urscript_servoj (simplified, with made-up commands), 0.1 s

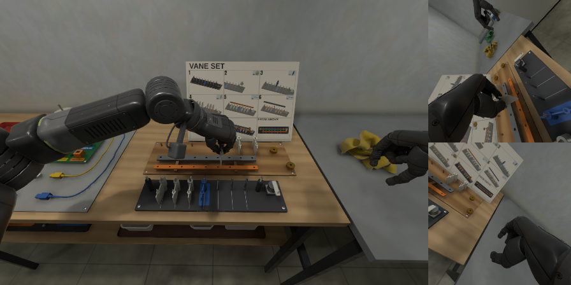R joints 149 93 -111 128 -97 84 -144, 399 -382 973, 0 -1 -100, 100 -1 0, 21, tips 15 21 124, 15 72 125, 6 43 74, -10 40 66, -21 39 59. L joints 101 31 -79 104 89 -57 -15, 503 -23 934, 27 -5 -96, -9 99 -8, 0, tips 15 -40 124, 17 -53 125, 6 -44 66, -10 -41 58, -22 -40 53. Torso joints 177. Base. Head 0 32. Camera 169 -2 1265, 74 0 -67, 0 -100 0
right: servoj([2.6030, 1.6200, -1.9418, 2.2295, -1.6866, 1.4591, -2.5173])
right: rq_move(198)
right: set_thumb([0.015, 0.021, 0.124])
right: set_index([0.015, 0.072, 0.125])
right: set_middle([0.006, 0.043, 0.074])
right: set_ring([-0.010, 0.040, 0.066])
right: set_little([-0.021, 0.039, 0.059])
left: servoj([1.7648, 0.5345, -1.3773, 1.8087, 1.5487, -1.0008, -0.2614])
left: rq_move(255)
left: set_thumb([0.015, -0.040, 0.124])
left: set_index([0.017, -0.053, 0.125])
left: set_middle([0.006, -0.044, 0.066])
left: set_ring([-0.010, -0.041, 0.058])
left: set_little([-0.022, -0.040, 0.053])
set_torso([0.177])
set_base([0.000, 0.000, 0.0000])
set_head([-0.0004, 0.5595])

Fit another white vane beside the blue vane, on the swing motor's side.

right: servoj([2.6020, 1.6198, -1.9426, 2.2286, -1.6876, 1.4581, -2.5176])
left: servoj([1.7697, 0.5932, -1.3721, 1.9980, 1.4890, -1.0125, -0.1057])
left: rq_move(254)
left: set_thumb([0.017, -0.050, 0.121])
left: set_index([0.019, -0.042, 0.121])
left: set_middle([0.006, -0.044, 0.063])
left: set_ring([-0.010, -0.042, 0.057])
left: set_little([-0.022, -0.041, 0.051])
set_base([0.000, 0.000, 0.0001])
